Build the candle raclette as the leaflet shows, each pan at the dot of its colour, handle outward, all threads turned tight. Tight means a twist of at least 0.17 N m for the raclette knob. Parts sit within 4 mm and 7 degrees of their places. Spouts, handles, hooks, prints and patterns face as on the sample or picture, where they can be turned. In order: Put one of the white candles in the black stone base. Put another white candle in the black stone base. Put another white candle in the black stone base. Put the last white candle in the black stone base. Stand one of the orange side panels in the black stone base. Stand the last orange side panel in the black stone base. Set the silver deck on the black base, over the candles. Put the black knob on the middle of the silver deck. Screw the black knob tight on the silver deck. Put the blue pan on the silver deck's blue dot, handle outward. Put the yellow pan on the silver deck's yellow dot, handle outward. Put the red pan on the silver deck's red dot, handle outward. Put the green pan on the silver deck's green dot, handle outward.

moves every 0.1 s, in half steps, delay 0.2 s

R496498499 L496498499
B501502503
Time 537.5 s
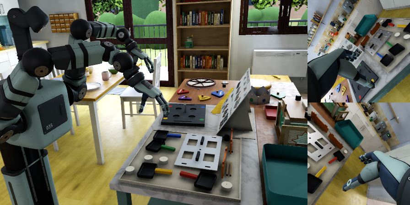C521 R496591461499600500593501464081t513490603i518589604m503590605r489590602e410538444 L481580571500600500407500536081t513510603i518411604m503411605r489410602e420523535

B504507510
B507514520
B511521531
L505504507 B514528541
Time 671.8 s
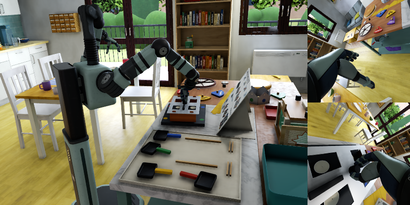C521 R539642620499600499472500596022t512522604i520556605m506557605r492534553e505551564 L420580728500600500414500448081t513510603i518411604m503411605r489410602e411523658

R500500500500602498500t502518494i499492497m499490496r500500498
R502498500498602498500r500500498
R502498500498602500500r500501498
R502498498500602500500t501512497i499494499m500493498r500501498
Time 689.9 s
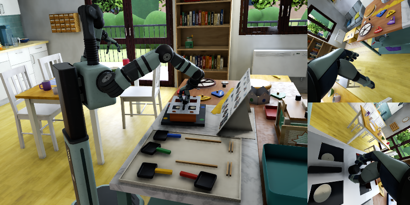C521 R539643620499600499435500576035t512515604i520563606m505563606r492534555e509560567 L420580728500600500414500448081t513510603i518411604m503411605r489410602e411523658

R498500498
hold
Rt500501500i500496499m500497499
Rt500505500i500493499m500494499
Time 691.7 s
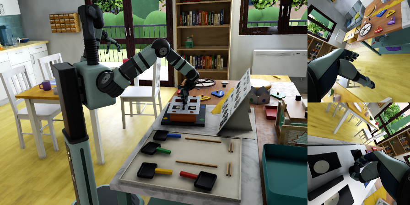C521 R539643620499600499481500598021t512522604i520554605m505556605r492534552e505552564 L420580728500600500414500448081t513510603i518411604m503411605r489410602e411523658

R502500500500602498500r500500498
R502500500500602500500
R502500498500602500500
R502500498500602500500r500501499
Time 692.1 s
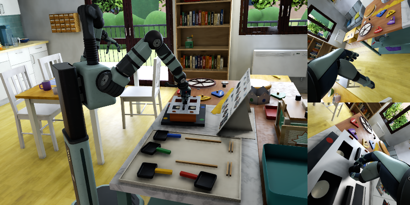C521 R539643620499600500547501588021t512522604i520554605m505556605r492534550e497541564 L420580728500600500414500448081t513510603i518411604m503411605r489410602e411523658

R502500498500602500500
R502500498500602500500
R503500497500604500500
R501500496500602500500r500501499
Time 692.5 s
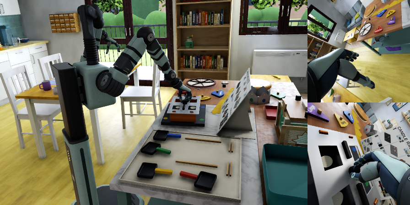C521 R539643620499600500597501522021t512522604i520554605m505556605r492535548e487538581 L420580728500600500414500448081t513510603i518411604m503411605r489410602e411523658

R501500496500596498500
R501500496500582498500
R501498496500566500500
R498498498500546500500
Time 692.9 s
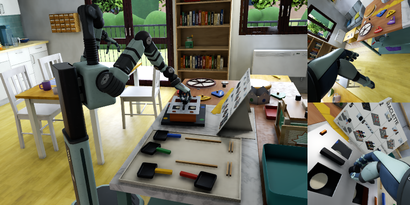C521 R540643620500600500587500451021t512521604i520554605m505556605r492535547e483544597 L420580728500600500414500448081t513510603i518411604m503411605r489410602e411523658

R498500498500528500500
R498500498500514500500
hold
hold
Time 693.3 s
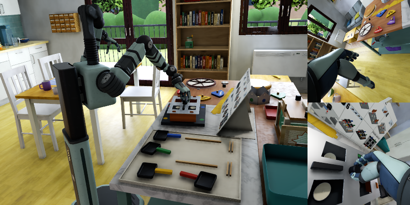C521 R540643620500600500569500428021t511522604i520554605m505556605r492536547e483551603 L420580728500600500414500448081t513510603i518411604m503411605r489410602e411523658

R500498492t502514496i499494498m500493497r500501500
R503496488t501505499i500498499m500497499r500501500
R503496488t499500500i500501500m500501500r500499500
Rt499500500r500499500
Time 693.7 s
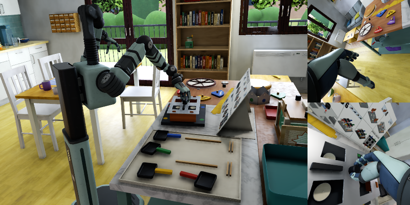C521 R540643620500600500568500426021t512521604i520554605m505555605r492536547e483551603 L420580728500600500414500448081t513510603i518411604m503411605r489410602e411523658

Ri500501500m500502500
R500498492500496500500t499501499i500502500m500502500
R499498494500480500500t499500499i500504500m500504500
R501498496500460500500t500497499i500507500m500506500r500499502
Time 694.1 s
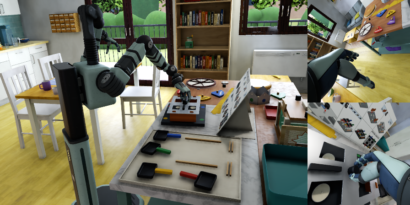C521 R540643619500600500568500426026t512518605i520555605m505557605r492535547e484550602 L420580728500600500414500448081t513510603i518411604m503411605r489410602e411523658

R501498496500434500500r500499504
R501500496500412500500i500504500r500499505
R500500498502402500500r500499505
R498500502502400500500t501501500r500500504
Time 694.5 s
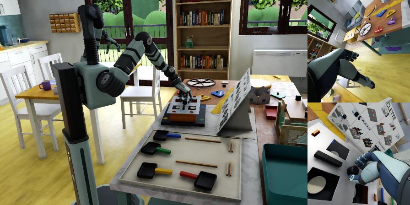C521 R540643619499600499591500458035t512514604i520562605m505563605r492534550e483545598 L420580728500600500414500448081t513510603i518411604m503411605r489410602e411523658

R498498502500398500500
R500498500500398500500r500500502
R500500500502398500500
R498498500502398498500
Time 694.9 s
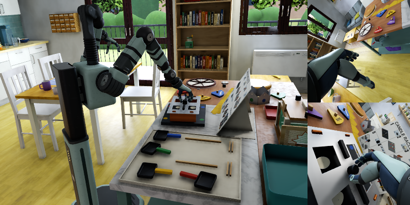C521 R540643619499600499595501532036t513515604i520563605m505563605r492534555e486538583 L420580728500600500414500448081t513510603i518411604m503411605r489410602e411523658

R498498500502398498500
R496498499500396500500
R496500499500396500500
R496500501500398500500
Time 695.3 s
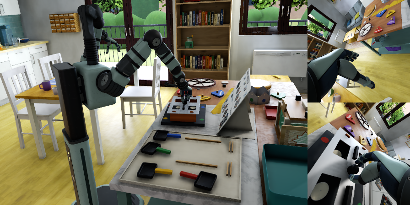C521 R540643620499600500555501584035t513515604i520563605m505563605r492534556e496541565 L420580728500600500414500448081t513510603i518411604m503411605r489410602e411523658

R496500499500400500500
R495498497500404500500
R495498497500418500500
R495498497500434500500
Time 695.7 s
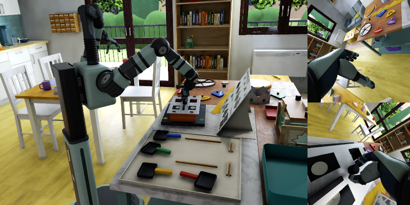C521 R539643620499600499472500596035t513515604i520563605m505563605r492534556e504550563 L420580728500600500414500448081t513510603i518411604m503411605r489410602e411523658

R496500499500456500500
R496500499500474500500
R496498499500486500500
hold
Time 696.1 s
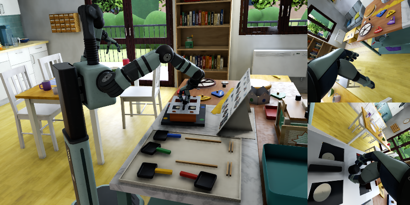C521 R539643620499600499434500575035t513515604i520563605m505563605r492534556e509560567 L420580728500600500414500448081t513510603i518411604m503411605r489410602e411523658

hold
Rt500501500i500499500m500498500
R498502500t500504500i500496500m500495500
hold
Rt500504500i500496500m500495500
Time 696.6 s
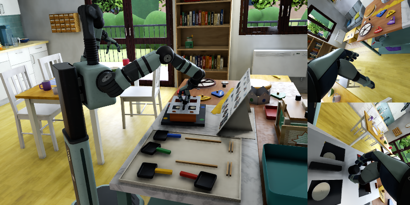C521 R539643620499600499431500572034t513516604i520562605m505562605r492534556e510561568 L420580728500600500414500448081t513510603i518411604m503411605r489410602e411523658

Ri500496500m500495500
R497498497t500503500i500496500m500495500
Ri500496501m500500499
R498498498500504500500t500498500i500496500m500501499
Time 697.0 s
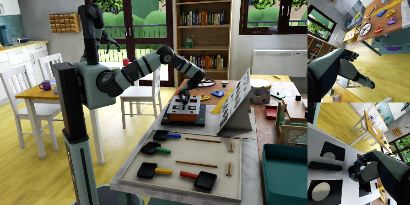C521 R539643620499600499431500572025t513519604i520557605m505557606r492534556e510561568 L420580728500600500414500448081t513510603i518411604m503411605r489410602e411523658

R498500498500520500500t500505499i500498499m500496498r500500499
R498500498500540500500t501512497i499495498m500492498r500500498
R498498500500566500500t501513497r500500497
R500498500500588500500i499494498m500493498
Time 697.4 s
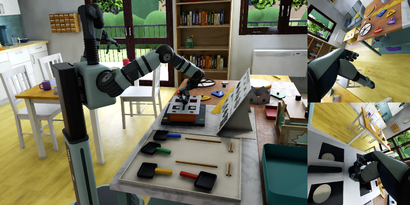C521 R539643620499600499435500576024t513519604i520555606m505557605r492534555e509560567 L420580728500600500414500448081t513510603i518411604m503411605r489410602e411523658

R500498500500598500500t501511498r500500498
R500498500500600500500r500500498
R500498500500600498500t501513497m499492497r500500498e466458498
R500498500500602498500t502515496i499493498m499491497r500500498
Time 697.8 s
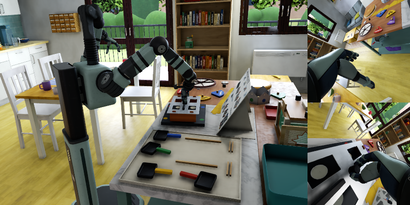C521 R539643620498600499501501600022t513521604i520555605m506555605r492534552e503549563 L420580728500600500414500448081t513510603i518411604m503411605r489410602e411523658

R500498500500602500500t502517495m499490497r500500498
R500498500500602500500r500500498
R500498500500602500500t501514496i499494498m500492497r500501498
R500498498500602500500t501516496i499493498m500491497
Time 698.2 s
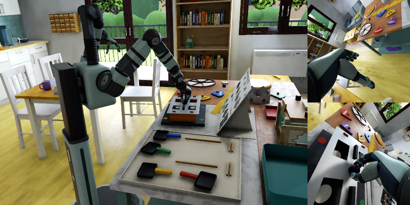C521 R539643620499600499570501572021t513521604i520555605m505555605r492534550e495540567 L420580728500600501414500448081t513510603i518411604m503411605r489410602e411523658

R500500498500604500500m500490496
R500498498500604500500r499501499
R500498498500600500500t501517495
R500500498500596500500
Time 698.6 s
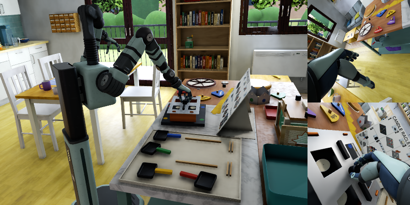C521 R539643620499600499600501503021t513521604i520555605m505555605r492535548e485539586 L420580728500600500414500448081t513510603i518411604m503411605r489410602e411523658

R500498498500584500500
R500498498500568500500
R500498498500546500500
R500498498500528500500
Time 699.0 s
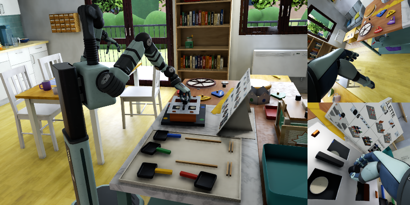C521 R540643620500600499580500440021t512521604i520554605m505555605r491535547e483547599 L420580728500600500414500448081t513510603i518411604m503411605r489410602e411523658

R498498498502514500500
Rt502514497i499495499m500491497r500501499
Rt503515496i499494499m500490496
R500498498500500500500t503516495i499493498
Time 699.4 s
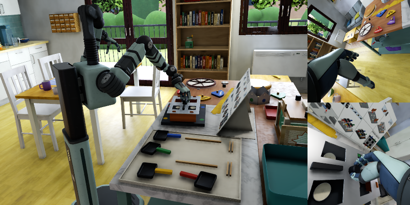C521 R540643620500600499568500427021t512521604i520554605m505555605r491535547e483551603 L420580728500600500414500448081t513510603i518411604m503411605r489410602e411523658

Rt502511497i499496499m500492497
Rt501509498m500494498
R501498494t500503500i500499500m500498500
R502496490t501500500i500501500m500501500
R502496490t501500500
R500498492t500501500i500502500m500502500
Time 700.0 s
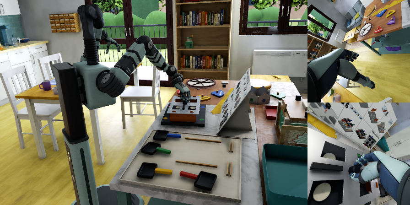C521 R540643620500600500568500427023t512520604i520555605m505555605r491536546e483551603 L420580728500600500414500448081t513510603i518411604m503411605r489410602e411523658

Rt500501499i500502500m500502500
R499498494500498500500t500500499i500504500m500503500
R499498496500482500500t500497499i500507500m500506500r500499503
R500500498500460500500r500499504
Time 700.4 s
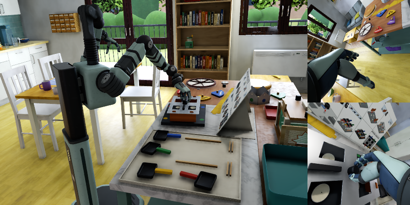C521 R540643619500600500568500427027t512517605i520556605m505557605r491536546e484550602 L420580728500600500414500448081t513510603i518411604m503411605r489410602e411523658

R500500498500432500500r500499504
R500500498500412500500r500499505
R498498500502402500500t500501501
R498498500502400500500r501499504
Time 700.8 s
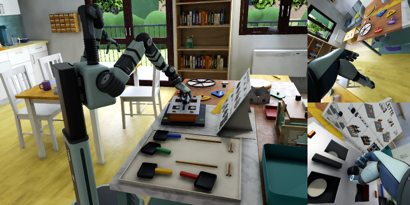C521 R540643619500600499586500450037t512514604i520563605m505563606r491535550e483546598 L420580728500600500414500448081t513510603i518411604m503411605r489410602e411523658

R500500500500398500500t500502500
R500500502500398500500
R498498502502398500500
R498498500502398500500
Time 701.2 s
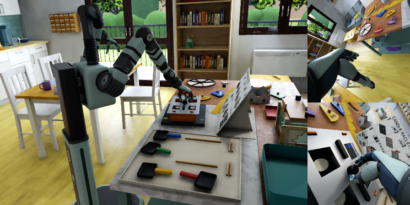C521 R540643619499600499599501513036t512514605i520563605m505563606r492534554e486538583 L420580728500600500414500448081t513510603i518411604m503411605r489410602e411523658

R498498500500398498500
R496500499500396498500
R496500499500396500500
R496498499500398500500
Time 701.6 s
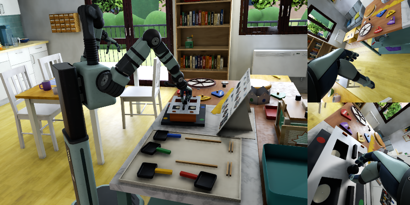C521 R540643620499600500555501584035t512516604i520563605m505563606r492534555e496541565 L420580728500600500414500448081t513510603i518411604m503411605r489410602e411523658

R496498499500400500500
R494498499500404500500
R494500499500418500500
R495500497500434500500
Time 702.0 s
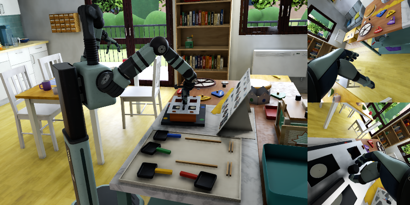C521 R539643620499600499481500598035t512516604i520563605m505563606r492534555e504550563 L420580728500600500414500448081t513510603i518411604m503411605r489410602e411523658

R497498497500454500500
R497498497500474500500
R496498499500488500500
hold
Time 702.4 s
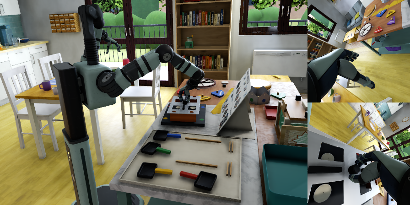C521 R539643620500600500435500576035t512516604i520563605m505563606r492534555e509560567 L420580728500600500414500448081t513510603i518411604m503411605r489410602e411523658

hold
R498502500t500501500i500499500m500498499
Rt500504500i500495500m500494499
Rm500495500
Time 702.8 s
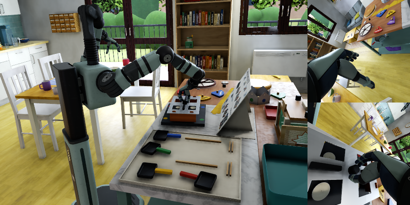C521 R539643620500600500431500572035t512516604i520563605m505563606r492534555e510561568 L420580728500600500414500448081t513510603i518411604m503411605r489410602e411523658

Rt500504500i500495500m500496500
Rt500503500i500495500m500496500
Rt500503500i500495500m500495500
Rt500499500i500495500m500501500
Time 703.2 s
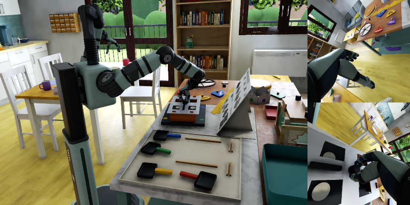C521 R539643620499600500431500572027t513519604i520559605m505558605r492534555e510561568 L420580728500600500414500448081t513510603i518411604m503411605r489410602e411523658

R498500498500502500500t501508499i499497499m500497499
R498500498500518500500t502518495i498493497m500492496r500500498
R498500498500540500500t502522493i498491497m500490496
R498498500500568500500r500500497
R498498500500588500500t503521493i499489497m500489496
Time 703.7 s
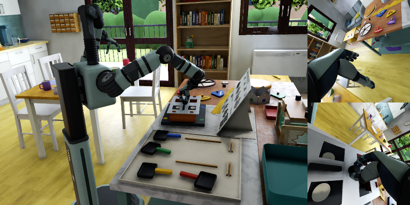C521 R539643620499600499435500576022t512521604i520555605m505556605r492534555e509560568 L420580728500600500414500448081t513510603i518411604m503411605r489410602e411523658

R498498502500596500500r500500498
R498498502500596500500t505521493m499489496r500500498e469454485
R500498500500584498500t508524492i498489497m499487496r500500498
R502498500500566498500t510524492m499487495r500500498
